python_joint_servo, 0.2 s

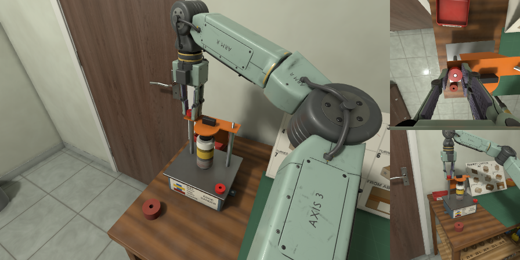R joints 19 117 -76 78 -65 107 77, 701 230 260, 0 0 -100, -18 -98 0, 27. Torso joints 618. Base. Head 22 35. Camera 238 33 544, 76 30 -58, 37 -93 0
arm.servo_j([0.324, 2.034, -1.332, 1.367, -1.142, 1.874, 1.343])
arm.gripper.move(0.027)
torso.move(0.618)
base.move(0.000, 0.000, 0.000)
head.move(0.379, 0.618)

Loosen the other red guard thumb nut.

arm.servo_j([0.311, 1.991, -1.282, 1.367, -1.192, 1.916, 0.865])
arm.gripper.move(0.024)
head.move(0.377, 0.618)
